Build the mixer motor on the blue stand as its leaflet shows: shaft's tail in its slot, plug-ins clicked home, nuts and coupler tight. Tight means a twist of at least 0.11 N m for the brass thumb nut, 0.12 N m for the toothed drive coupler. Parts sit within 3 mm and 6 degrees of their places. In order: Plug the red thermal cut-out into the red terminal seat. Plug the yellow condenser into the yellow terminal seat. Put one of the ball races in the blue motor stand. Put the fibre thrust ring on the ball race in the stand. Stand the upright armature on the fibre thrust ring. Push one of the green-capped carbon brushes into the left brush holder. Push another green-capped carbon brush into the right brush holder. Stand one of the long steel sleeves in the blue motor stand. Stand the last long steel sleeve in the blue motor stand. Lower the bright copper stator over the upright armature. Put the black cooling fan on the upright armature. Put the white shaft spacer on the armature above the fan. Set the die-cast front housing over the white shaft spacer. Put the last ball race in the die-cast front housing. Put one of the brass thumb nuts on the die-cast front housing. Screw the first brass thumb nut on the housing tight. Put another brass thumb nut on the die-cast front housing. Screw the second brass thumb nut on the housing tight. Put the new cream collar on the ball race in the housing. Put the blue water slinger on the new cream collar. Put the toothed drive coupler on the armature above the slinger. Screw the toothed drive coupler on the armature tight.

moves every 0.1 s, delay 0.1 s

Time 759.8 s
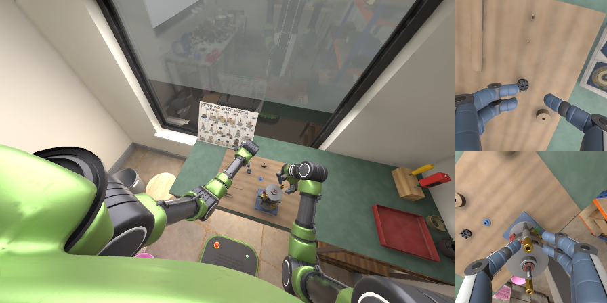C555 R569684323507599491557489419034t500474645i512526646m488525646e555657235 L529710377500600497518503598035t500527630i512474631m488474631e473648292

R513499482500460501500
R516500497500465500500
R509500507500491500500
R499500510500519500500
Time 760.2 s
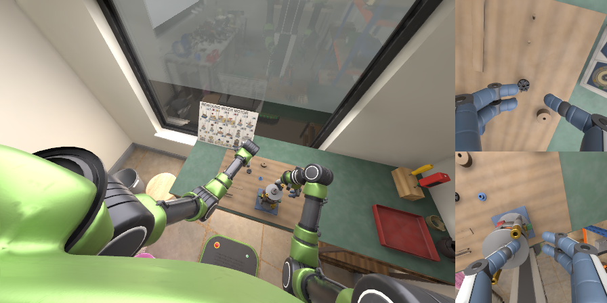C555 R571684318510599496588489453034t500474646i512526646m488525646e556657236 L529709377500600497518503598035t500527630i512474631m488474631e473648293

R494499508500540500500
R496498508501548500500
R502499506501551500500
R507500502501552500500
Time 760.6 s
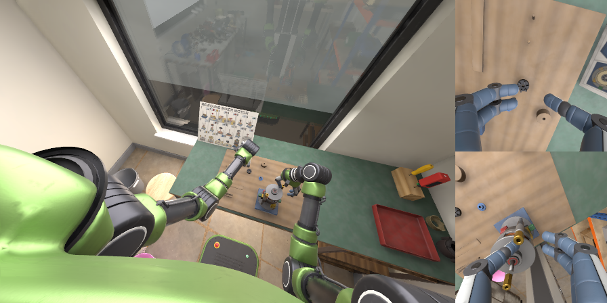C555 R571684321507599492569489429036t500472646i512526646m488525646e556657235 L529709377500600497518503598035t500527630i512474631m488474631e474648293

R507500495501552499500t500504499
R506500489501547499500t500506499
R509499493501522499500t500507499
R511499501501493500500t500508498
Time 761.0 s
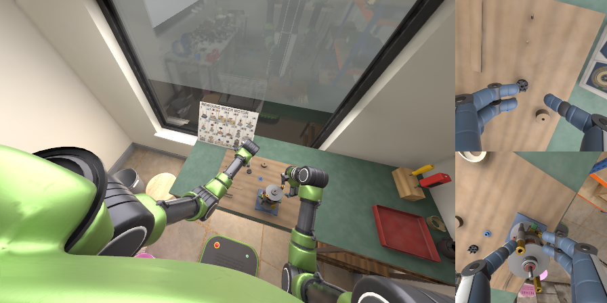C555 R572684320502599489517489402039t500469646i512526646m488525646e554657229 L529710377500600497518503598035t500527630i512474631m488474631e473648292

R503499513500472500500t500507498
R490499520500463500500t500502499
R479499511500460500500t500498501
R475499496500460500500
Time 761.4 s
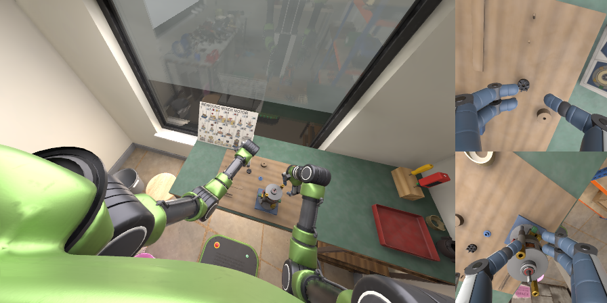C555 R573684323504599490536489407031t500477644i512526646m488525646e555657235 L529709377500600497518503598035t500527630i512474631m488474631e473648293

R486499480500460500500
R501499473500460500500t500499500
R513499482500460500500
R516500497500465501500
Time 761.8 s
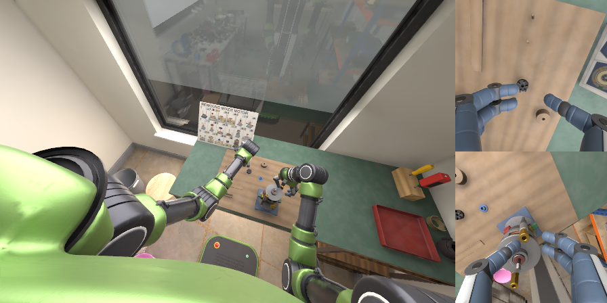C555 R568684319509599493575489435034t500474646i512526646m488525646e555657233 L529710377500600497518503598035t500527630i512474631m488474631e473648292

R509500507500490501500
R499500510500519501500
R494500508500540500500
R496498508501549499500
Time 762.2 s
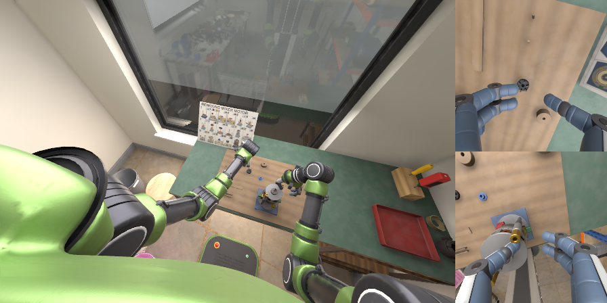C555 R571684319509599494586490450034t500475645i512526646m488525646e556657236 L529710377500600497518503598035t500527630i512474631m488474631e473648293

R502499507501552499500
R507499503501552499500t500501500
R508500495501552500500
R507500489501547500500t500505499
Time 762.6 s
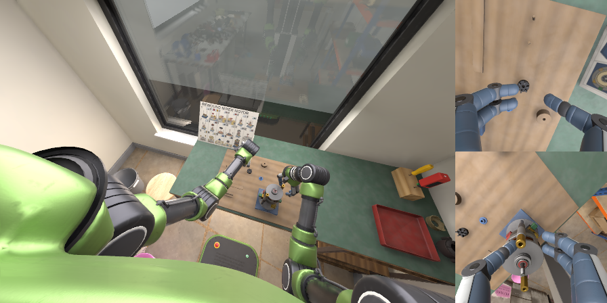C555 R571684321505599490544489411039t500470646i512526646m488525646e556657233 L529710377500600497518503598035t500527630i512474631m488474631e474648293

R509499492501522499500t500507499
R511499501501493499500
R503499513500471499500t500507499
R490499520500463500500t500502500
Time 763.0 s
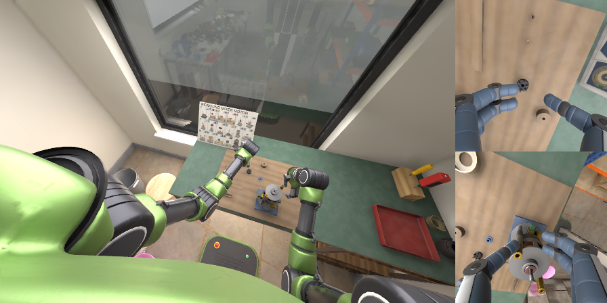C555 R574684319502599490515489402034t500474645i512526646m488525646e554657230 L529710377500600497518503598035t500527630i512474631m488474631e472648293

R478499512500460500500t500499500
R475499496500460500500t500498500
R486499480500460500500t500498500
R500499473500460500500
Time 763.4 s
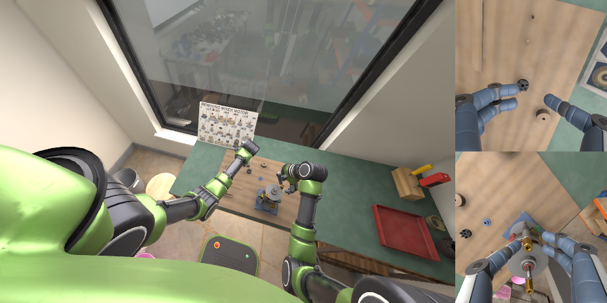C555 R569684323507599491557489418033t500475645i512526646m488525646e555657235 L529710377500600497518503598035t500527630i512474631m488474631e473648292

R509499484500460501500
R510500499500465501500
R506500510500490501500
R501500511500519500500
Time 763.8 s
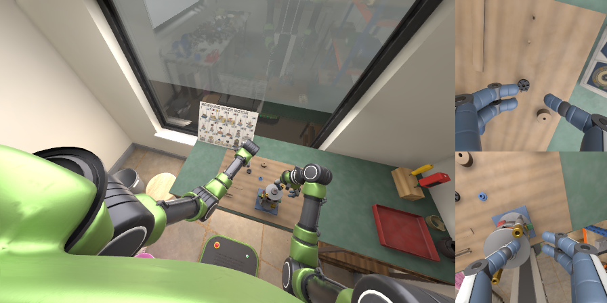C555 R570684319510599495588489453034t500474645i512526646m488525646e556657236 L529709377500600497518503598035t500527630i512474631m488474631e473648293

R499499508500540500500
R499499504500549500500
R502499501501551500500
R504500498501551500500
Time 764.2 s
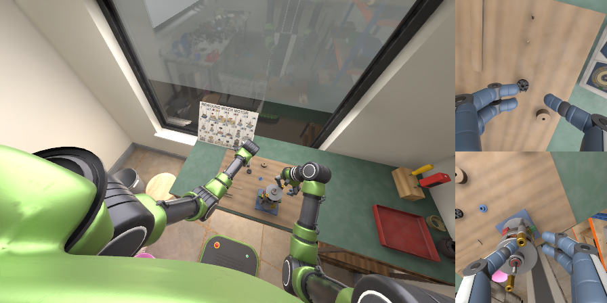C555 R571684321507599492569489428036t500472646i512526646m488525646e556657235 L529710377500600497518503598035t500527630i512474631m488474631e473648293

R506500495501551499500t500504500
R507500492501547499500
R511500495501522499500t500507499
R514499499501495500500t500508499
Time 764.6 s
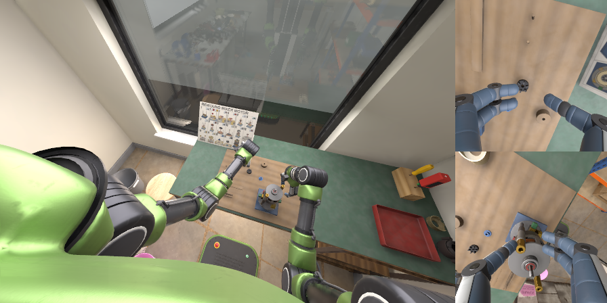C555 R572684320502599489517489402039t500470646i512526646m488525646e554657230 L529710377500600497518503598035t500527630i512474631m488474631e473648292

R512499501500484500500
Rt500501499
Rt500498500
Rt500497500
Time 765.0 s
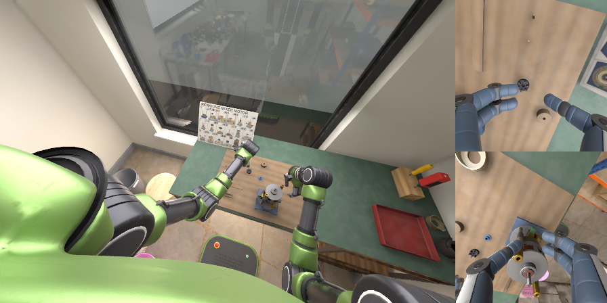C555 R575684321502599490523490403031t500477645i512526646m488525646e554657232 L529710377500600497518503598035t500527630i512474631m488474631e473648293

hold
R499499499
R495499504500493500500
R487499513500480500500
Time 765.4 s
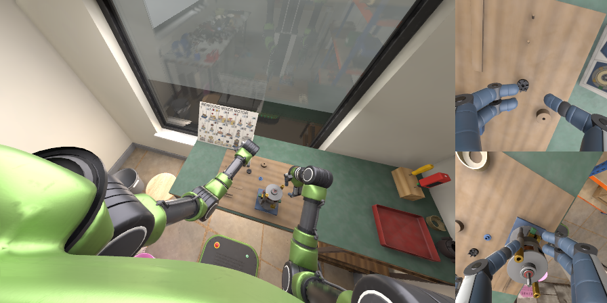C555 R576684321502599490524489404034t500474645i512526646m488525646e555657232 L529710377500600497518503598035t500527630i512474631m488474631e473648293

R480499513500468499500
R474499502501462500500
R479499487501460500500
R493499475500460500500
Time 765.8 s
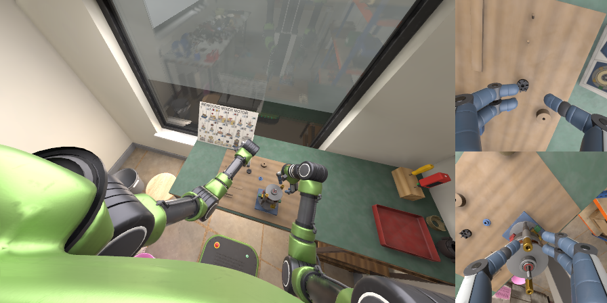C555 R569684323507599491557489418034t500474645i512526646m488525646e555657235 L529710377500600497518503598035t500527630i512474631m488474631e473648292

R506499478500460500500
R510499492500460501500
R508500506499477501500
R503500511499505500500
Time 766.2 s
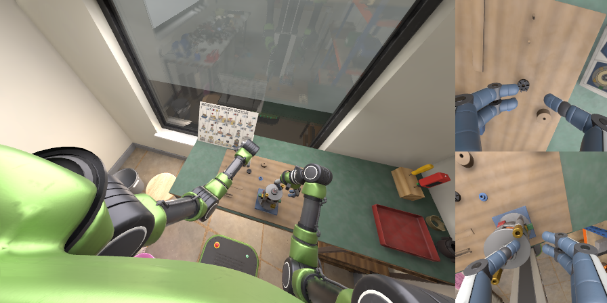C555 R570684319510599496588490454034t500474645i512526646m488525646e555657235 L529709377500600497518503598035t500527630i512474631m488474631e473648293

R500500509499531500500
R498499505500545500500
R501499503501550500500
R503499500501551500500t500502500
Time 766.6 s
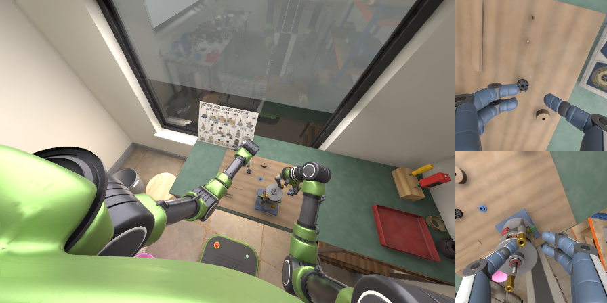C555 R570684321507599492569489428036t500472646i512526646m488525646e556657236 L529710377500600497518503598035t500527630i512474631m488474631e473648293

R505499497501551499500t500503500
R506500492501551499500t500505499
R509500493501535499500
R513500497501507500500t500507499
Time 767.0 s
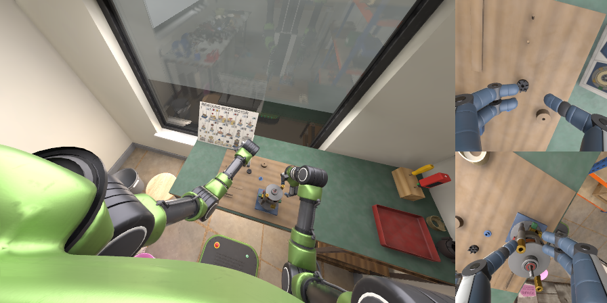C555 R572684320502599489517489402038t500470646i512526646m488525646e554657231 L529710377500600497518503598035t500527630i512474631m488474631e473648292

R509499505501481500500t500507499
R497499515500466500500t500502499
R484499514500461499500t500499500
R475499503500460499500t500497500
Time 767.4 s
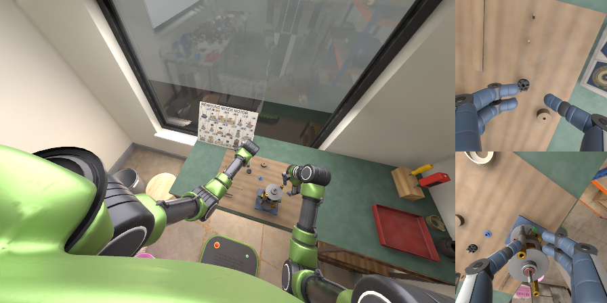C555 R573684323504599490535489407032t500476645i512526646m488525646e555657234 L529709377500600497518503598035t500527630i512474631m488474631e473648293

R479499487500460500500
R493499475500460501500
R505499478500460501500
R510499492500460501500
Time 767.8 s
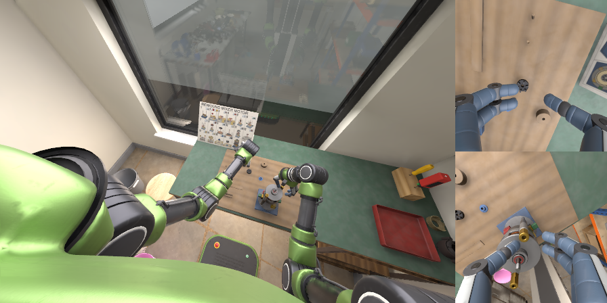C555 R568684319509599493575489434034t500474645i512526646m488525646e555657233 L529710377500600497518503598035t500527630i512474631m488474631e473648292

R508500506500476500500
R504500511500505500500
R500500509500531500500
R498499505500545500500
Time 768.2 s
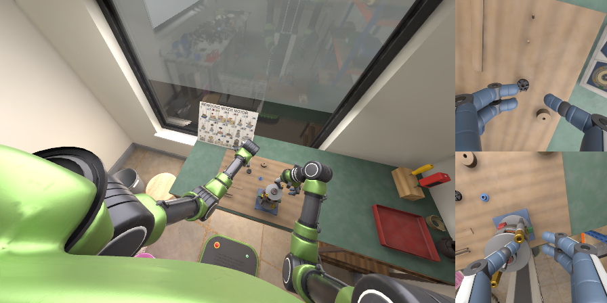C555 R571684320509599495585489449035t500473645i512526646m488525646e556657237 L529710377500600497518503598035t500527630i512474631m488474631e473648293

R500498503501550500500
R503499500501551500500t500502500
R506499497501552500500t500503500
R506500493501551500500t500505500
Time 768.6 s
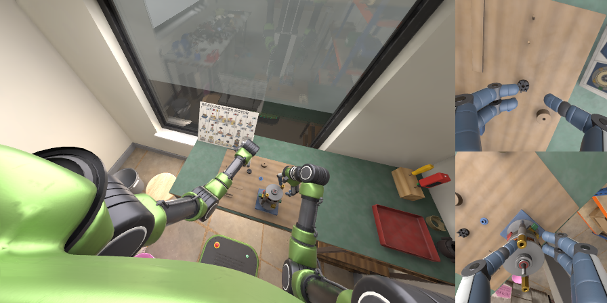C555 R571684322505599490544489411038t500470646i512526646m488525646e555657234 L529710377500600497518503598035t500527630i512474631m488474631e473648293

R509500493501535499500t500506499
R513500497501506499500t500508499
R513499500500488499500t500507499
R509499502500486500500t500503499
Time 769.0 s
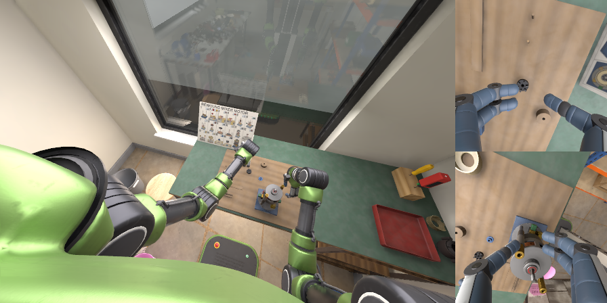C555 R574684320502599490515490402033t500475645i512526646m488525646e554657230 L529710377500600497518503598035t500527630i512474631m488474631e473648293

Rt500499500
Rt500497500
hold
hold
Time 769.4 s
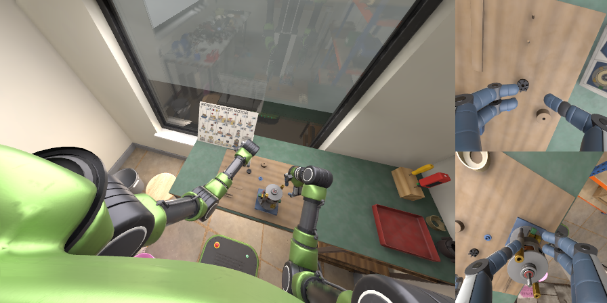C555 R576684321502599490524490403033t500475645i512526646m488525646e555657232 L529710377500600497518503598035t500527630i512474631m488474631e473648293

R491499507500487500500t500504500i500497500m500497500
R483499515500472500500i500496500m500496500
R478501514500458499500t500504500i500496500
R479503507500451500500t500504500i500496500m500496500
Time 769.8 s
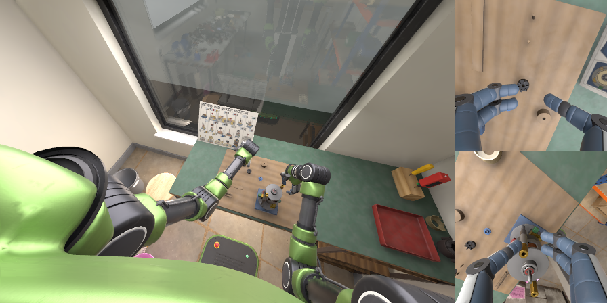C555 R573684324505599490542489410028t500478645i512523646m488522646e555657235 L529710377500600497518503598035t500527630i512474631m488474631e473648293

R485503500500451500500i500496500m500496500
R492501498500456501500i500499500m500499500
R497499497500463501500t500510497i500493498m500493498
R499499498500471501500t500502500i500499500m500499500
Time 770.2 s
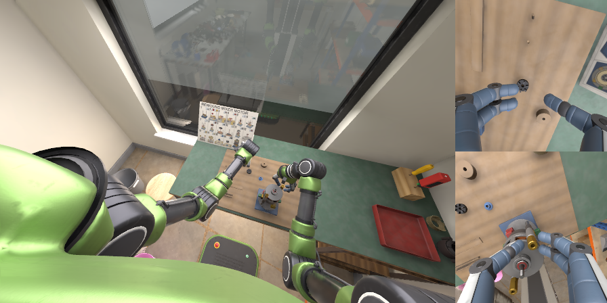C555 R568685325510599495583489446021t500481645i512520646m488519646e556656239 L529710377500600497518503598035t500527630i512474631m488474631e473648293

R499499499500482500500t500507498i500494499m500494499
Rt500495501i500501501m500502501
Rt500495501m500502501
hold
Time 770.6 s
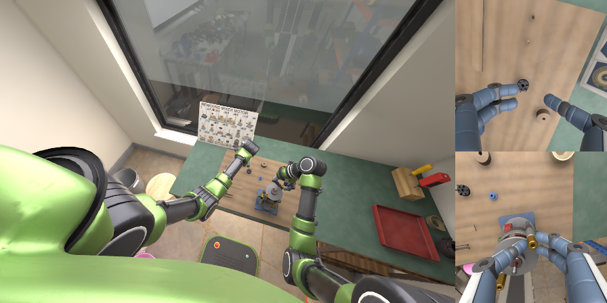C555 R568685325510599497593489465014t500484644i512516646m488516646e557656242 L529710377500600497518503598035t500527630i512474631m488474631e473648293

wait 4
R500500499
hold
hold
Rt500504500i500496500m500496500
hold
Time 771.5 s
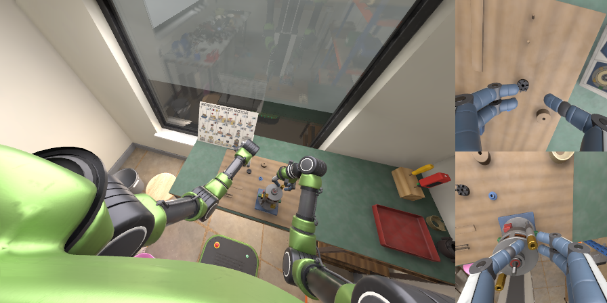C555 R568685325510599496593489465020t500481645i512517646m488518646e557656242 L529710377500600497518503598035t500527630i512474631m488474631e473648293

Rt500504500i500496500m500495500
Rt500504500i500496500m500495500
Rt500504500i500496500m500495500
Rt500504500i500496500m500495500
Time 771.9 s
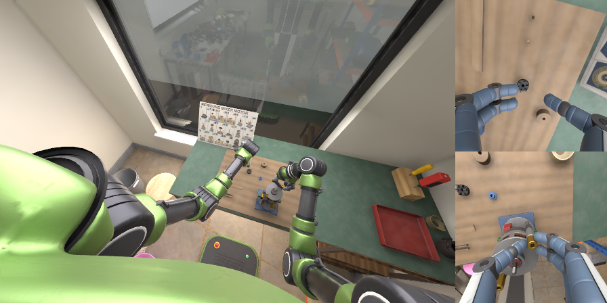C555 R568685325510599496593489465010t500485645i512513646m488513646e557656242 L529710377500600497518503598035t500527630i512474631m488474631e473648293

Rt500499500i500498500m500495500
Rt500503499i500498499m500498499
Rt500509496i500493497m500494497
R499500499t500514493i500490495m500491495
Rt500511495i500492497m500493497
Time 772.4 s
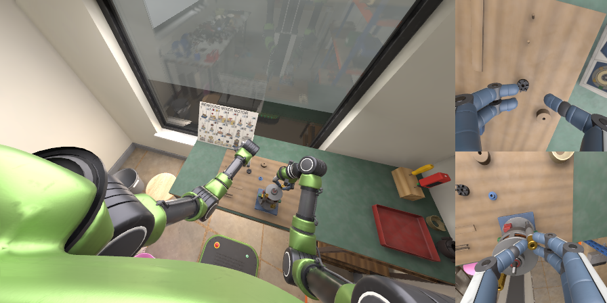C555 R568685325510599496593489465005t500488645i512510646m488509646e557656242 L529710377500600497518503598035t500527630i512474631m488474631e473648293

Rm500493497
R500499499500505500500
R500499499500515500500t500510496i500492497m500492497
R500499500500527500500
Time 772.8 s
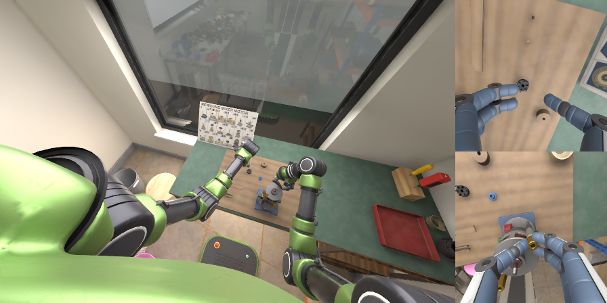C555 R568685325510599496592489462004t500488644i512510646m488509646e557656241 L529710377500600497518503598035t500527630i512474631m488474631e473648293

R500499500500536500500t500511496i500492497
R501499500501542500500t500512495i500491496m500490496
R501499500501546500500
R501499500501547500500t500514494i500491496m500489495
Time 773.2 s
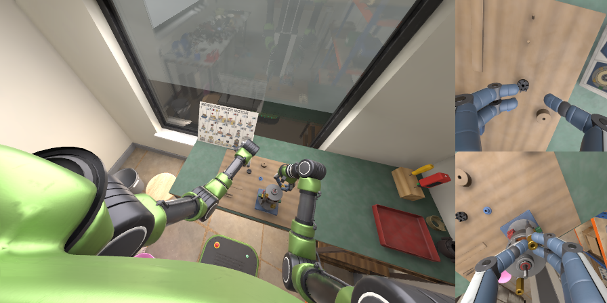C555 R568685325507599492567489427004t500488644i512509646m488509646e556657238 L529710377500600497518503598035t500527630i512474631m488474631e473648293

R501499500501547500500i500491496
R502499500501543500500
R502499499501538499500
R501499499500528499500
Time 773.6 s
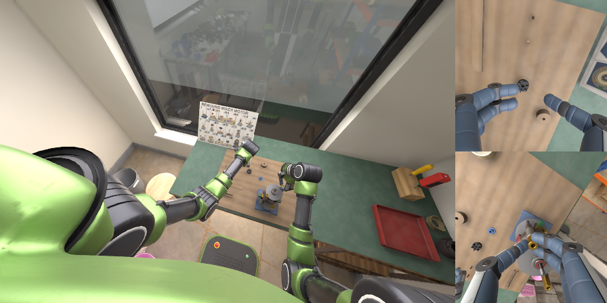C555 R569685325502599490520490403002t500489644i512509645m488508646e555657234 L529710377500600497518503598035t500527630i512474631m488474631e473648293

R501499499500517499500
hold
hold
hold
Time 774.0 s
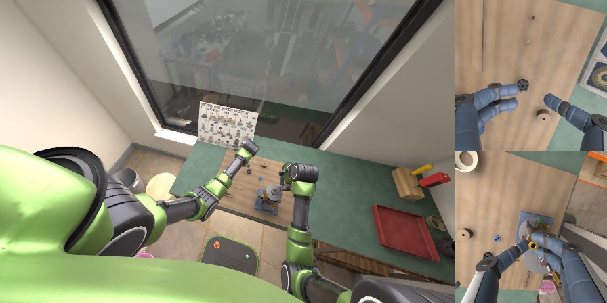C555 R569685325500599490500490401002t500489644i512509645m488508646e554657233 L529710377500600497518503598035t500527630i512474631m488474631e473648293

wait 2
Rt500511495i500492497m500492496
Rt500504498i500498499m500498499
Rt500496500i500505500m500506500
Rt500493501i500508501m500508501
R500499498t500493501i500508501m500508500
Rt500495501i500507501m500506500
